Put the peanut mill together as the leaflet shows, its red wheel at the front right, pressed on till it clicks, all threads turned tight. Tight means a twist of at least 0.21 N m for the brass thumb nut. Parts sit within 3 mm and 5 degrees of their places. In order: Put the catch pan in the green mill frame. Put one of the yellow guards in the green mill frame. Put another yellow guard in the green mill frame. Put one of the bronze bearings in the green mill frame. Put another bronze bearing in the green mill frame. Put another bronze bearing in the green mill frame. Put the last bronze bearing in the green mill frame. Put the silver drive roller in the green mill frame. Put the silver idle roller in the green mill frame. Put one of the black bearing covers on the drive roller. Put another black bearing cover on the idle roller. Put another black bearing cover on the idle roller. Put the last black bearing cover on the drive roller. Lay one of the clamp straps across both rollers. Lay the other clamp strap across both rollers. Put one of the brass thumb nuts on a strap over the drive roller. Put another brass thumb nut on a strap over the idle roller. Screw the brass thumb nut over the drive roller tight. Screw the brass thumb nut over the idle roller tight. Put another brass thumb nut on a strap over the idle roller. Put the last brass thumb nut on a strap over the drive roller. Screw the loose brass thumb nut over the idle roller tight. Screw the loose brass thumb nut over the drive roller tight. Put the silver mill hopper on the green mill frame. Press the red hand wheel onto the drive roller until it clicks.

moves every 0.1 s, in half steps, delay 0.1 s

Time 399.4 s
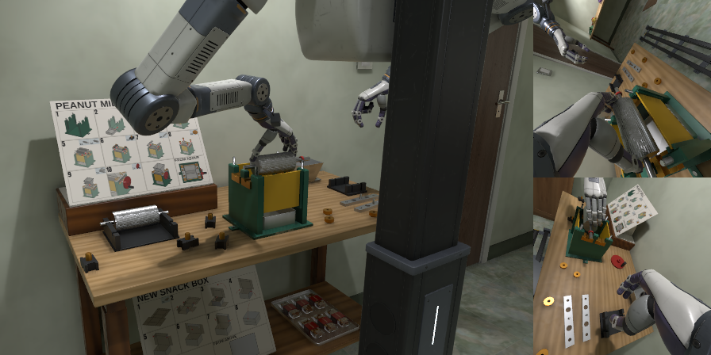C516 R586556598500600500400500504039t515520624i523573625m506573625r490541566l478539559e665467555 L507572542479593532415499448096t516516621i522386619m505387624r488394622l472396602e447525450

L502516499
L501518497
L501518497
L499520498
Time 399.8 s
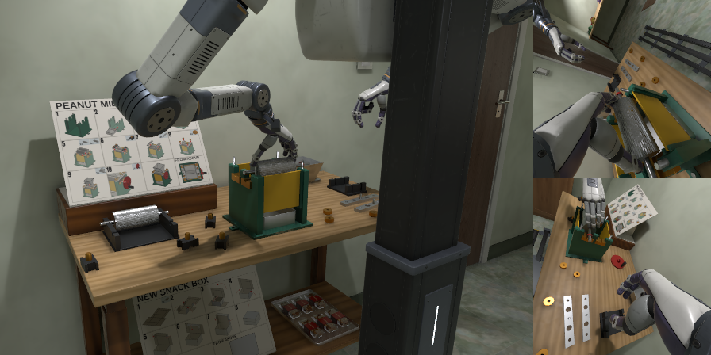C516 R586556598500600500400500504039t515520624i523573625m506573625r490541566l478539559e665467555 L507576542480593532415499448096t515516621i522387620m505388624r488394622l472396602e448526450

L502518499
L502516499
L502508499
L499506498
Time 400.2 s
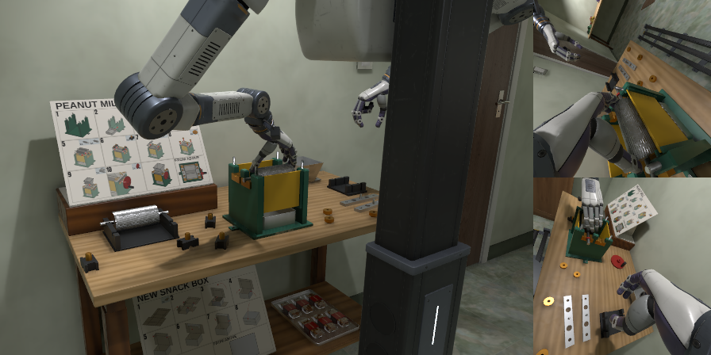C516 R586556598500600500400500504039t515520624i523573625m506573625r490541566l478539559e665467555 L507579542479593532415499448096t514516621i522388620m505388624r488394622l472396602e449527449

hold
hold
L500492500t499480503
L500480500
